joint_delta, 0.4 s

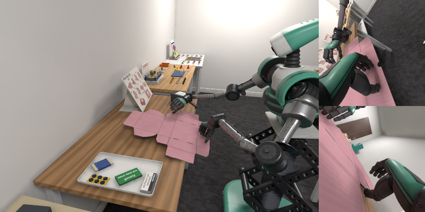R joints 49 20 -11 37 113 -78 -133, 647 -181 834, 58 60 -54, -16 74 65, 46, tips 15 16 124, 21 78 125, 4 78 125, -12 78 122, -28 81 109. L joints 37 43 -57 115 54 -53 -33, 411 24 778, 26 -1 -97, -9 100 -3, 52, tips 15 -13 124, 21 -80 125, 4 -81 125, -12 -82 121, -28 -83 109. Torso joints 241. Base. Camera 447 1092 1437, 21 -89 -40, -97 -24 1

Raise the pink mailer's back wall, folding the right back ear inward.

R524486496454495498478499t500500500i500500500m500500500r500500500l500499500 L500500500498503501498499t500499501i500500500m500500500r500500500 B500500500
